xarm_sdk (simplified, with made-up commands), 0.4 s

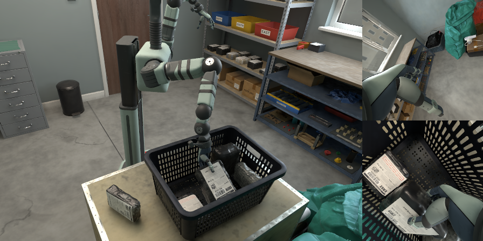R 378 -543 155, 48 -72 -50, -28 42 -86, 54, tips 12 8 105, 17 78 107, 3 71 105, -11 72 102. L 324 431 559, 0 0 -100, -100 0 0, 81, tips 13 10 103, 18 -89 104, 3 -89 105, -11 -90 102. Base. Camera 284 -1326 927, -5 84 -55, 100 8 4
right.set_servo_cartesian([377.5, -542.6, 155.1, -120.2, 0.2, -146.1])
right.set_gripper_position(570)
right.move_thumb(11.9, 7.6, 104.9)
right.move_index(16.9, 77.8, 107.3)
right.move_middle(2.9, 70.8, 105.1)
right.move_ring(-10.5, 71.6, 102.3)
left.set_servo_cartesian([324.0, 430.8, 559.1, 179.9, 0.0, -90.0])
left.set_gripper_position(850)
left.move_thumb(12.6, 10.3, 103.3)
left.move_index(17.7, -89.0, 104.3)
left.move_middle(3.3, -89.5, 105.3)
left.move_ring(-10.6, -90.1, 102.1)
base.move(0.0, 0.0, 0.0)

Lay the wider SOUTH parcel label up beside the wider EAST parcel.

right.set_servo_cartesian([381.6, -544.8, 129.8, -115.0, 0.3, -146.9])
right.set_gripper_position(412)
right.move_thumb(12.6, 34.4, 100.1)
right.move_index(16.7, 71.3, 107.5)
right.move_middle(3.3, 59.0, 103.2)
right.move_ring(-10.2, 68.7, 102.3)
left.set_servo_cartesian([323.8, 430.9, 559.1, 179.9, 0.0, -90.0])
